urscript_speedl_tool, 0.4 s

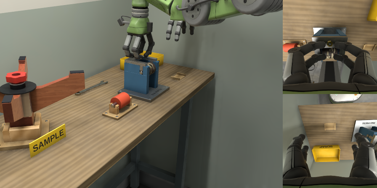R 167 261 1237, 0 100 0, -52 0 -85, 126, tips 18 -74 147, 18 74 147, -18 74 147, -18 -74 147. L 0 319 1078, 0 100 0, 54 0 84, 19, tips 19 17 130, 18 -18 130, -18 -17 130, -18 17 131. Base. Camera 447, 1 39 92, 100 -3 0

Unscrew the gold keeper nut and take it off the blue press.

speedl(in_tool([0.000, 0.000, 0.000, 0.00, 0.00, 0.00]), a=5) # right
rq_move(0) # right
set_thumb([0.000, 0.000, 0.000]) # right
set_index([0.000, 0.000, 0.000]) # right
set_middle([0.000, 0.000, 0.000]) # right
set_ring([0.000, 0.000, 0.000]) # right
speedl(in_tool([0.000, -0.009, -0.001, 0.00, 0.00, 0.57]), a=5) # left
rq_move(216) # left
set_thumb([0.000, 0.000, 0.000]) # left
set_index([0.000, 0.000, 0.000]) # left
set_middle([0.000, 0.000, 0.000]) # left
set_ring([0.000, 0.000, 0.000]) # left
set_base([0.000, 0.000, 0.000])
